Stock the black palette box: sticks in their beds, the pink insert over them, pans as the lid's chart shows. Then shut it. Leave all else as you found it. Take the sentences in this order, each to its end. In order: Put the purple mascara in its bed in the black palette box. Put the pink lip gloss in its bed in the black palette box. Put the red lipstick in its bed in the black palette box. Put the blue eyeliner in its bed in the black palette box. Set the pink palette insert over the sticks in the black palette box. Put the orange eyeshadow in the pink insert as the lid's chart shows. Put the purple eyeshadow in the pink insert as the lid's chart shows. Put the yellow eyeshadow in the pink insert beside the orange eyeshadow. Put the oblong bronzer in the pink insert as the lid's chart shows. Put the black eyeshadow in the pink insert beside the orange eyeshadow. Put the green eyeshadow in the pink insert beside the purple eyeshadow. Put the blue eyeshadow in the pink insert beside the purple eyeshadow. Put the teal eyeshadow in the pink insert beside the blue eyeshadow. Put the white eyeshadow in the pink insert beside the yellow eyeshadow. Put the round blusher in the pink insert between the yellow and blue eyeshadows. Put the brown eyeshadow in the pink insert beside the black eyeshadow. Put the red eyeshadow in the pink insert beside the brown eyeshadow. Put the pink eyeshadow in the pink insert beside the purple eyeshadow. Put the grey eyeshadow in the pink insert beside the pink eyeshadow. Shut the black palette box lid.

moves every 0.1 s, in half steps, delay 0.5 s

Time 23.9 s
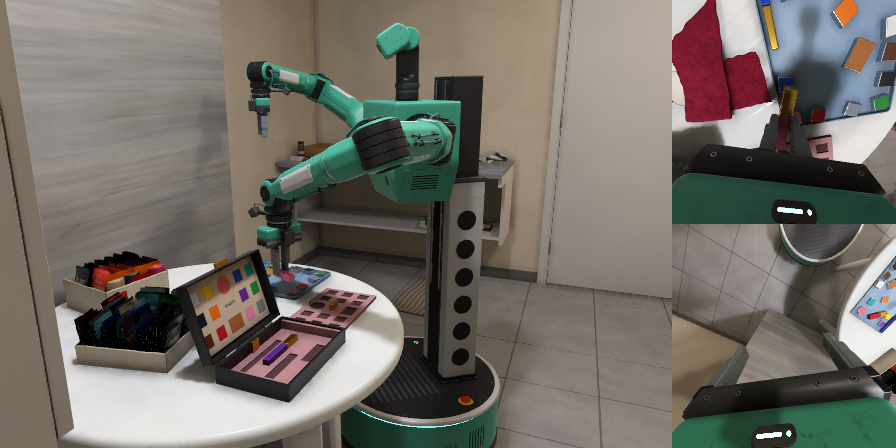C515 R434546725500600500525500403110e482506805 L465624576500600500576500565017e524534517

L523494399497540499500
L518498398500538500500e551504497
L513500399500538500500
L509502399498540501500
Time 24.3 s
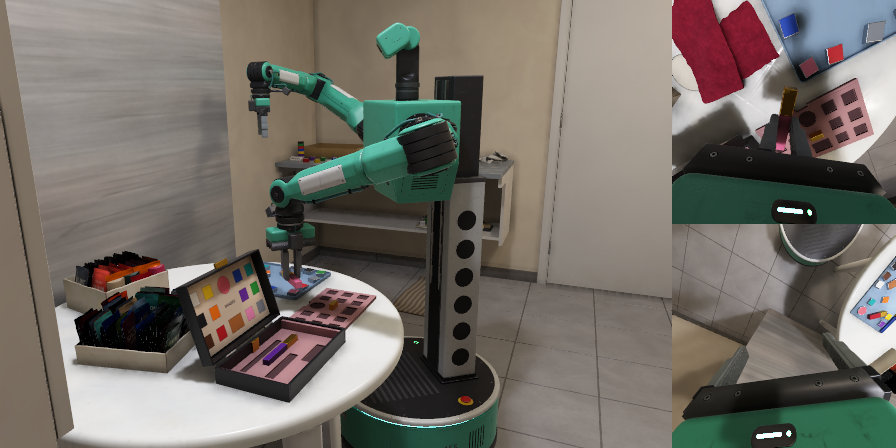C515 R434546725500600500525500403110e482506805 L474620555500600501591500541017e546535510

L505508397497540499500
L499512399497540499500
L494514400500540500500
L489518399500538500500
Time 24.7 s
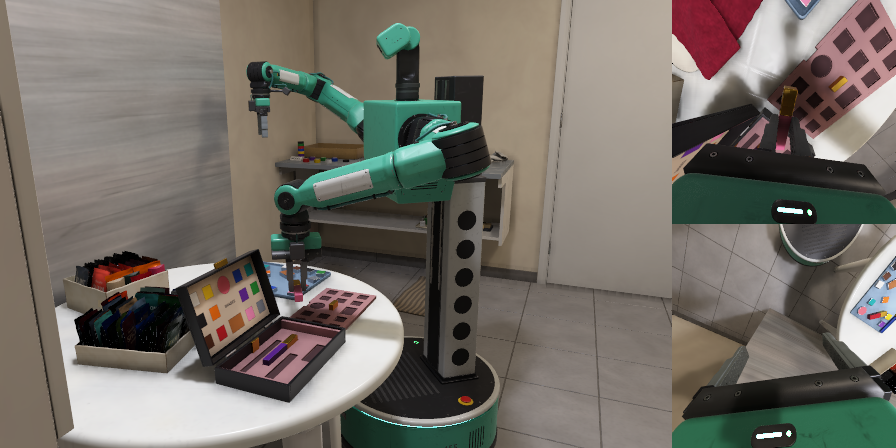C515 R434546725500600500525500403110e482506805 L478620533500600501599500513017e562537507

L484522399498534501500e465494502
L482520410498526501500
L482518428498516501500
L487516453
